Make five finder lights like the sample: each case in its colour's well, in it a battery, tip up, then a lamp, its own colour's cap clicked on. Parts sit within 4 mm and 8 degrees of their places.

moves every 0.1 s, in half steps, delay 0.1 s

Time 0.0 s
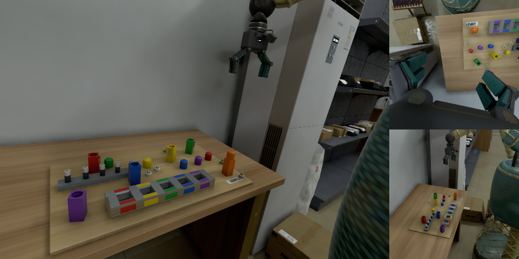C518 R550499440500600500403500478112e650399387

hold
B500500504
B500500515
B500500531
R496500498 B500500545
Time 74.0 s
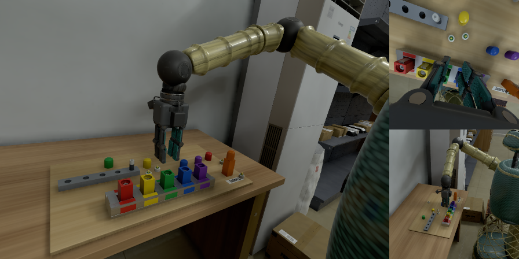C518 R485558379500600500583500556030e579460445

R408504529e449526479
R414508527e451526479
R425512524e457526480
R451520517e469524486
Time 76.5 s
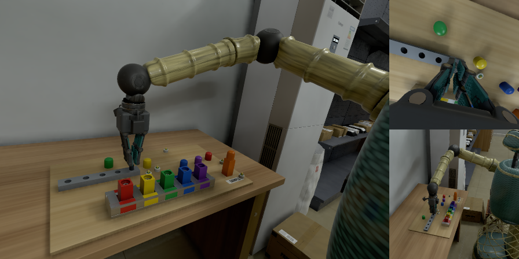C518 R460569387500600500582500557008e562473439

hold
R500484500
R502466500e508486500
R504444498e514476501
R512432497e520466501
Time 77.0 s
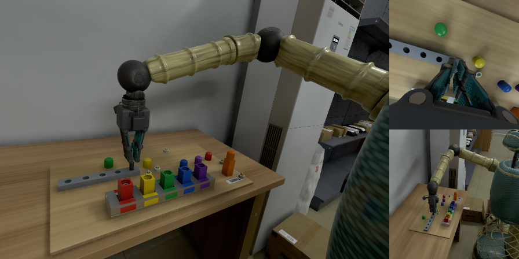C518 R460566387500600500583500556008e563471439

R540436494e538460510
R570450494e555460521
R589464493e567464528
R597474489e570468530
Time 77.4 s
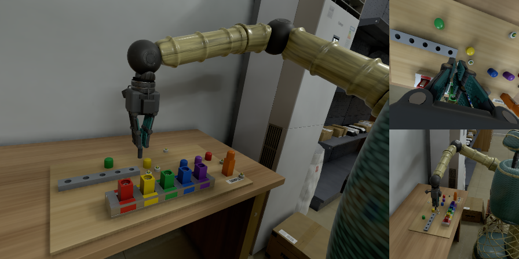C518 R469553386499600500582500557008e571463441

R601484487e571472528
R603486490e573474526
R603488490e573480524
R601490489e571482522
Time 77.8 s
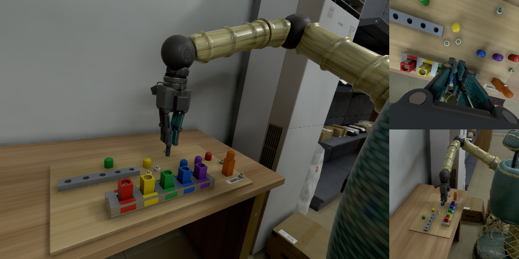C518 R490549384499600500582501557008e587456447

R591494491e563486519
R577500492e553490515
R550510493e532498510
R526516495e512506507
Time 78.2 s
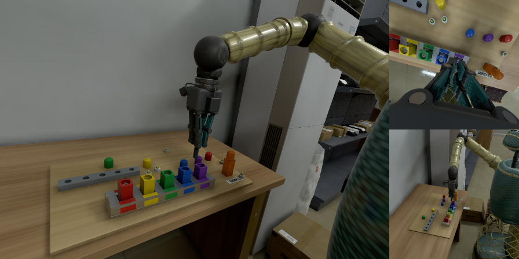C518 R510547382499600500582501557008e601452452

R510516499
R502512500
hold
hold
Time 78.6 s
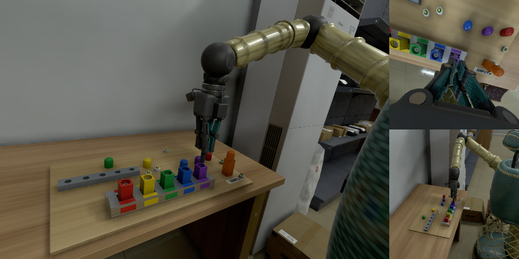C518 R513550382500600500582500557008e603454453

hold
R500512500
R500526498
R500538498
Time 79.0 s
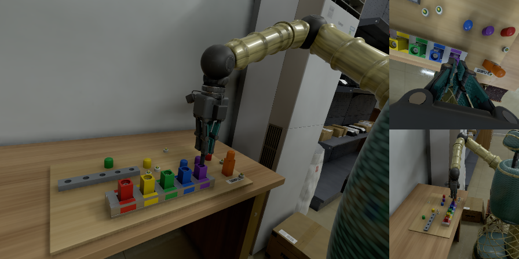C518 R514552382500600500583500556008e602454453

R500542498e486522505
R500536500e488522507
R500524502
R500516500
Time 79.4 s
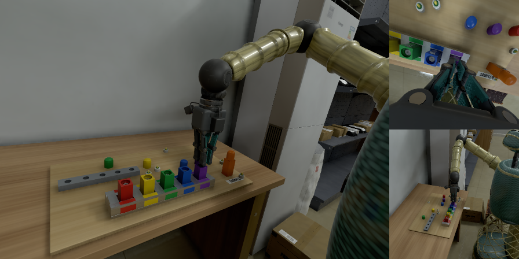C518 R513560382500600500582500557008e599458454

R500512498
R500506498
hold
hold
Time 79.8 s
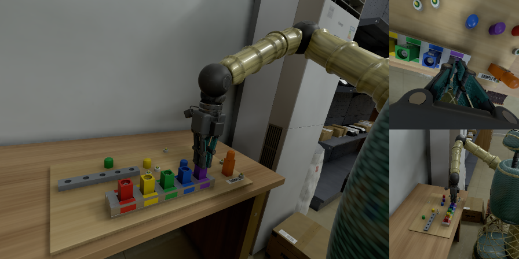C518 R513562382500600500583500557008e598459454

hold
R500500500500500500522
hold
hold
hold
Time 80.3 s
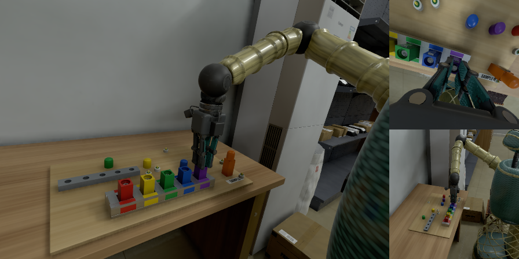C518 R513562382500600500582500557026e598459454

hold
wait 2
R498482500
R500460500
R506436502e530474498
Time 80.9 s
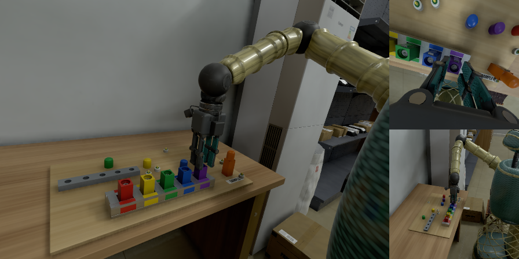C518 R513561382500600500582500557030e599458454

R520424507500498500500e546474500
R549440523500490500500e573482512
R578466536500480500500e597498523
R594490543500474498500e610516532
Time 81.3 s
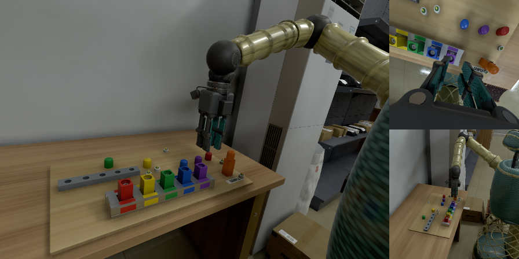C518 R519547384499600500581500559030e610453454

R598506545500470498500e613528530
R596524545500470498500e611538528
R590542543500470498500e603546526
R574566534500470498500e575556524
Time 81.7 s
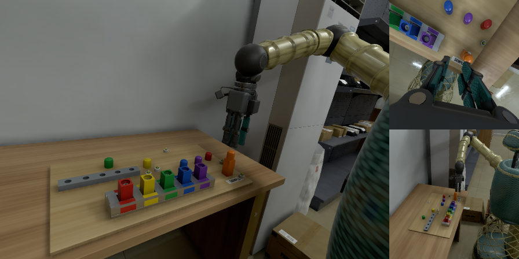C518 R539548394499600500566500575030e634458461

R553582523500474498500e543554520
R527580513500484498500e513544517
R512566505e493534512
R504542500502498500500e490520507
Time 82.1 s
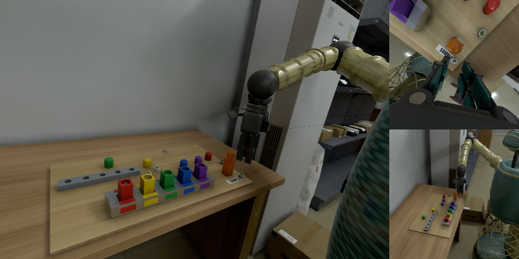C518 R551564400500600499552500586030e645470465

R500520498
R498506498500500500500
hold
hold
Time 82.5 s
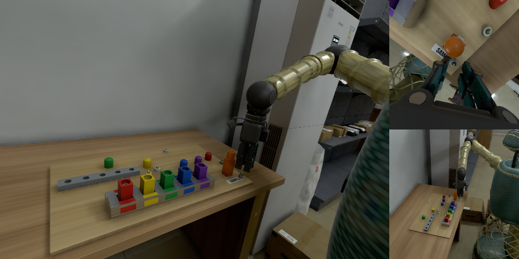C518 R552570400500600500551500586030e644473466

hold
R498502498500500500495
R498508498
R498514498
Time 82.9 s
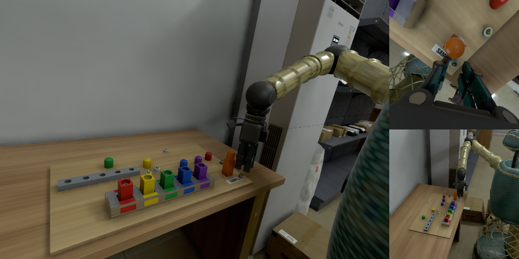C518 R551570400500600500551500586026e643473466

R500520500
R500526500
R500528500e492520506
R500524500
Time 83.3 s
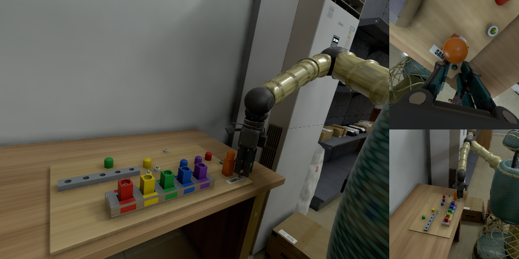C518 R551575400500600500551500586025e642474467

R500518500
hold
hold
hold
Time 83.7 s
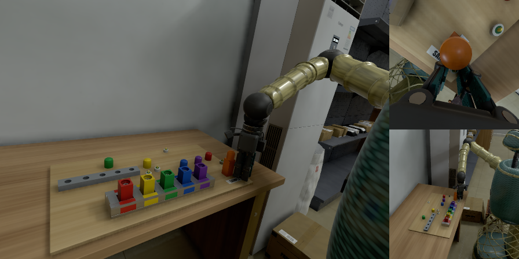C518 R551578400500600500551500586025e640477468

hold
R498500500500500500483
hold
hold
hold
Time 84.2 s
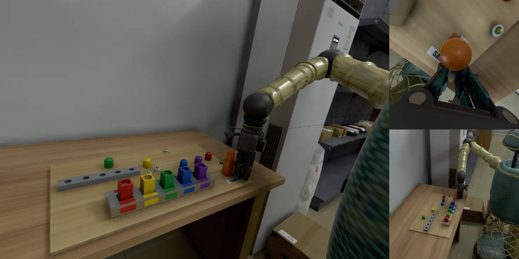C518 R551578400500600500551500586016e640477468

hold
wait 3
R500482500
R500462500
R500434498e521466489
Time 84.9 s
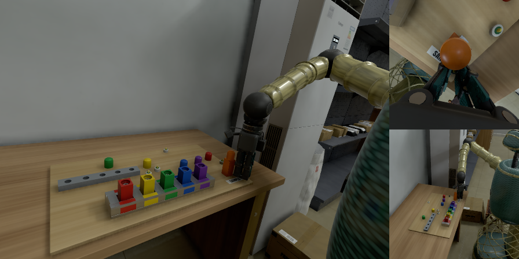C518 R551577400500600500551500586015e641476468

R498412498e525458485
R492398496e523450483
R482398491e507448480
R469404484e485448479
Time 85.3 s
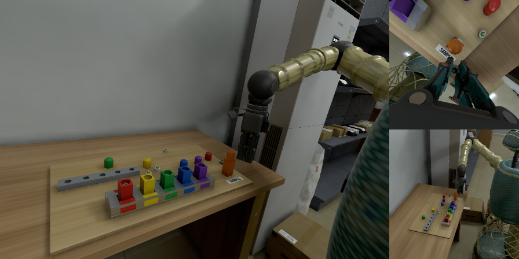C518 R551559399500600500551500586015e646467465

R453414479e463450480
R436434470e435456480
R422454464e415462481
R412476459e397472478
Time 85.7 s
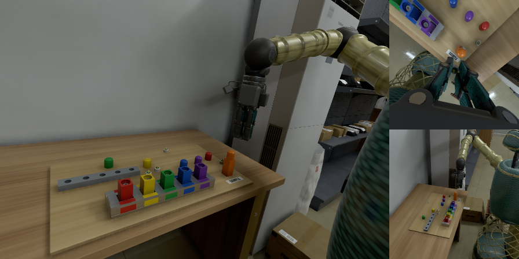C518 R541541395500600500551500586015e639456460

R408492457e393482478
R414516459e397496480
R426538466e407508485
R445566475e422524492
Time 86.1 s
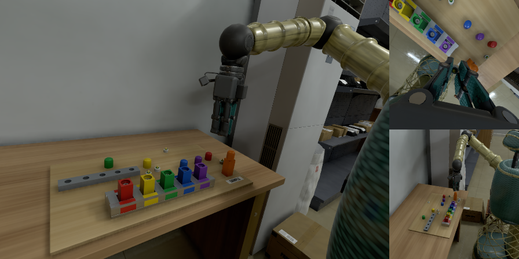C518 R522539386501600500551500586015e616452455

R463584484e436536499
R482580493e458536504
R494562498e476530507
R500538498e488520505
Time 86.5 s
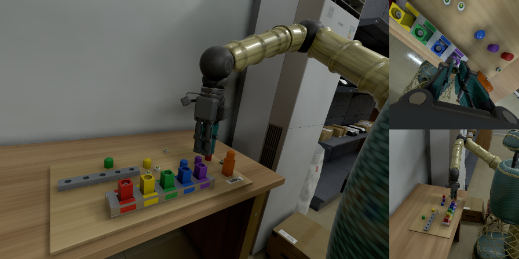C518 R513554382501600500551500586015e601458454

R502520500e496510502
Re500504500
hold
hold
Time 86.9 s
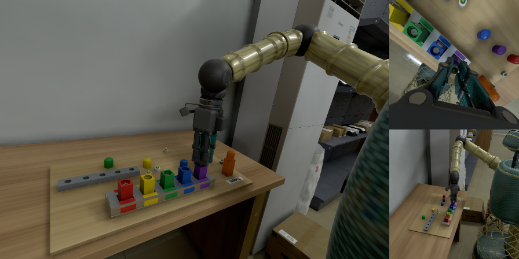C518 R513560382500600500551500586015e600461455

hold
R500506500
R500512500
R500514500
R500512500
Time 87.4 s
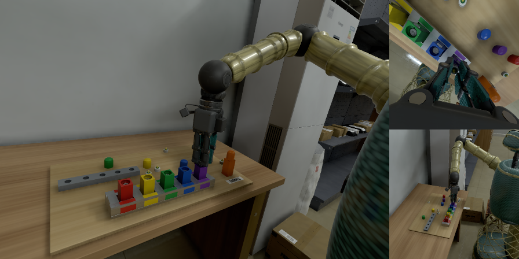C518 R513561382500600500551500586015e599461455

hold
R500502500
hold
hold
R500500498500500500515
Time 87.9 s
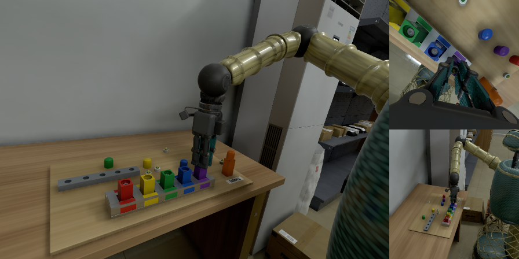C518 R513562382500600500551500586015e599462455

hold
hold
R500500500
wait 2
R500482500
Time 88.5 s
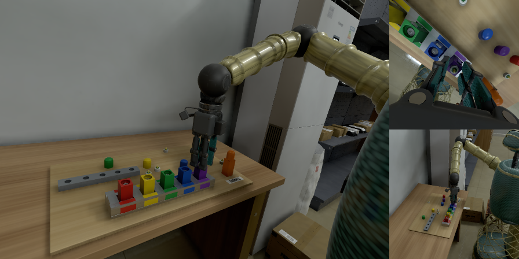C518 R513563382500600500551500586030e599462455

R500464500e510484497
R500448498e514478495
R500442502e520476495
R511454519e534482502
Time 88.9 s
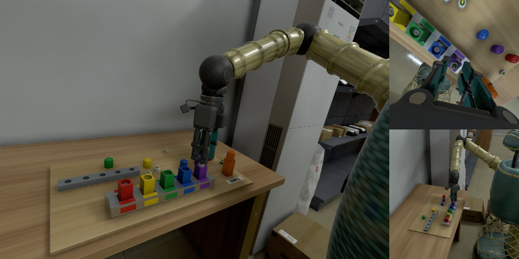C518 R513556382500600500551500586030e601459455

R524472537e549496513
R539488562e573508524
R548500581e589518529
R553508589e595524527
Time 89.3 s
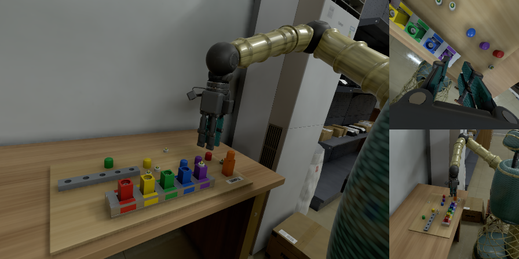C518 R518549390500600500551500586030e612457457

R555514589e597528525
R553520587e591530521
R550530583e581532516
R542548570e561538515
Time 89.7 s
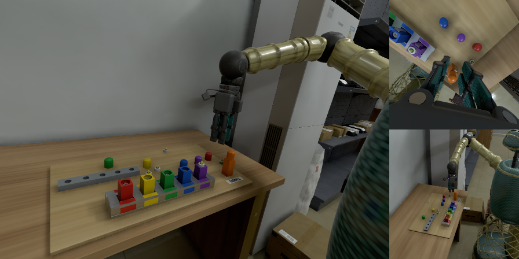C518 R530552410500600499551501586030e633463463

R533564556e541540514
R520566533e517534511
R509558513e500528508
R500536500e494516506
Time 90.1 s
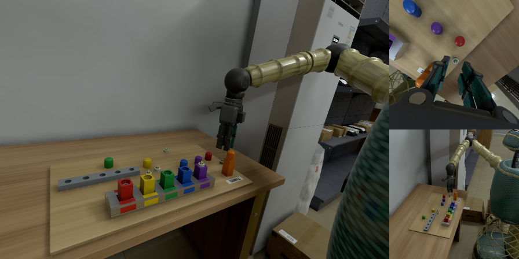C518 R537564422500600499551501586030e644472466

R498516498e492508502
R500504500502500500500
R500500500
hold
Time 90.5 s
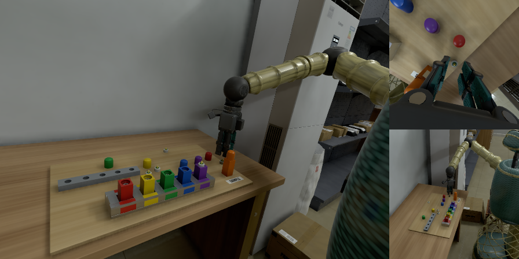C518 R538569422500600500551500586030e643474467

hold
hold
hold
R500514498500500500495
R500528498
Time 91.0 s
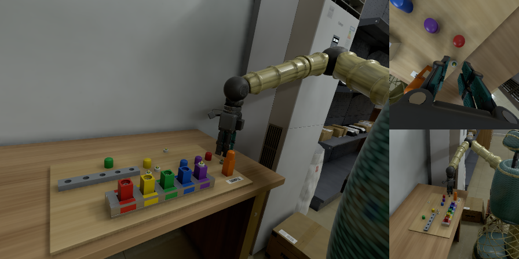C518 R537570422500600500551500586030e643474467

R500532500
R500530500
R500524500e492516504
R500516500e498514504
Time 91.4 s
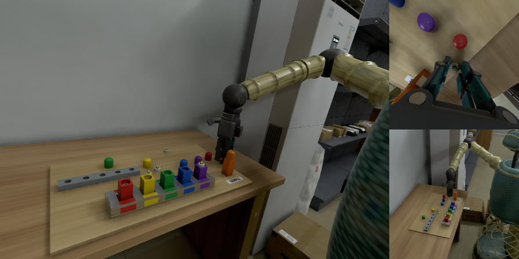C518 R538576422500600500551500586025e641476468

R500508500
hold
hold
R500500498500500500482
hold
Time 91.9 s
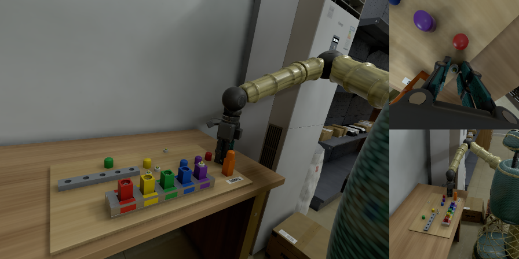C518 R538578422500600500551500586025e640478468

hold
hold
hold
hold
R498482500
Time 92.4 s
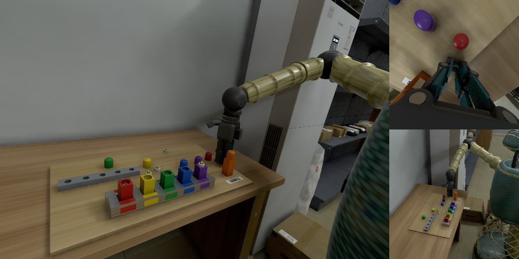C518 R538578422500600500551500586016e640478468

R496464498
R489440483e496472492
R478426467e481464489
R461432448e453458485
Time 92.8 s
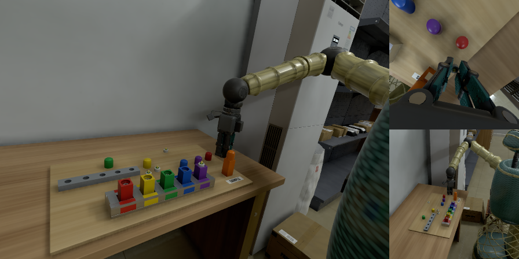C518 R536568420500600500551500586016e641474467

R450446433e431460484
R442462425e417466481
R440474421e409472479
R440482419e407478477
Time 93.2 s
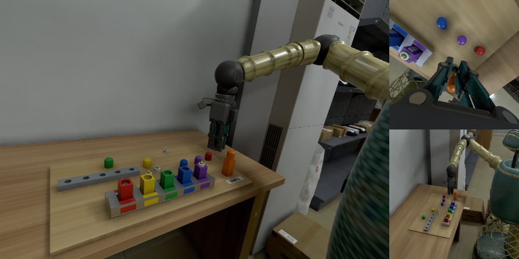C518 R525558405500600501551499586016e627466463

R438486419e405480473
R438490419e404484469
R438492419e406486465
R444498423e412492463
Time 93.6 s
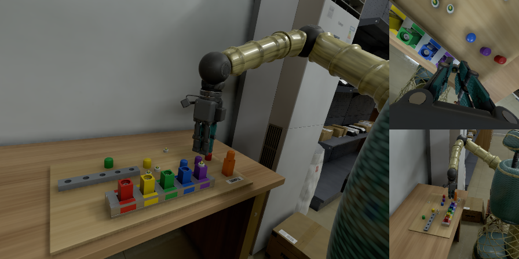C518 R512555387501600500551499586016e605461457

R450504431e422496466
R465514452e443504477
R481522475e466510490
R495520490e486512499
